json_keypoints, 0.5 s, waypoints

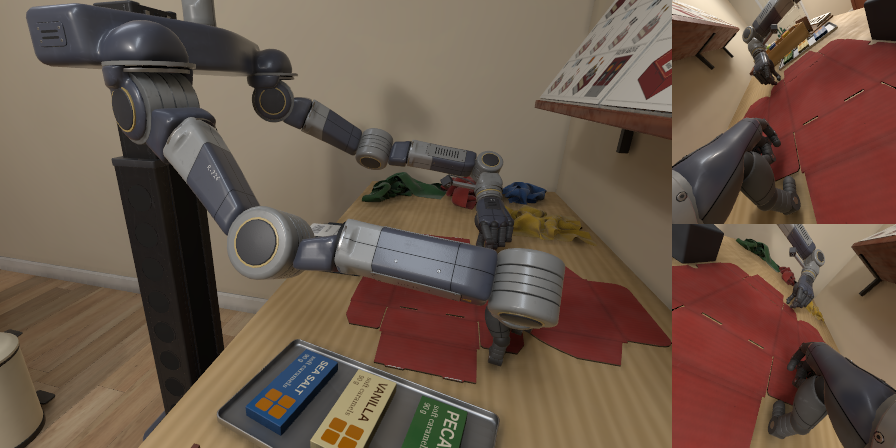R 626 -175 5, 3 21 -98, 15 97 21, 31, tips 16 16 107, 16 79 108, 6 44 74, -10 40 66, -22 39 60. L 631 161 6, 3 -21 -98, -11 97 -21, 31, tips 16 -15 107, 16 -79 108, 6 -43 75, -10 -40 66, -21 -39 60. Base. Camera 525 -714 378, -27 90 -34, 96 28 -1
{"right": {"points": [622.0, -200.0, 122.1, 622.2, -199.1, -0.5, 629.8, -150.4, 10.3], "thumb": [15.6, 15.5, 107.3], "index": [16.1, 78.5, 107.6], "middle": [6.4, 43.6, 74.0], "ring": [-9.9, 40.2, 66.0], "little": [-21.6, 39.2, 59.8]}, "left": {"points": [627.5, 185.8, 123.1, 627.9, 185.3, 0.5, 633.5, 136.1, 11.1], "thumb": [16.2, -15.3, 107.1], "index": [15.9, -78.5, 107.7], "middle": [6.1, -43.4, 74.6], "ring": [-10.0, -40.1, 66.0], "little": [-21.3, -39.1, 59.7]}, "base": [0.0, 0.0, 0.000]}

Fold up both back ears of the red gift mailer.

{"right": {"points": [620.8, -187.2, 121.1, 621.6, -185.9, -1.5, 629.3, -136.8, 9.6], "index": [16.1, 78.6, 107.7], "middle": [6.2, 43.7, 74.8], "ring": [-9.9, 40.2, 66.1], "little": [-21.4, 39.3, 59.9]}, "left": {"points": [626.6, 173.8, 121.1, 626.9, 172.7, -1.5, 632.6, 123.5, 9.4], "thumb": [16.1, -15.0, 106.9], "index": [15.9, -78.6, 107.6], "middle": [6.1, -43.4, 74.7], "ring": [-10.0, -40.2, 66.4], "little": [-20.7, -39.2, 60.0]}, "base": [0.0, 0.1, 0.000]}
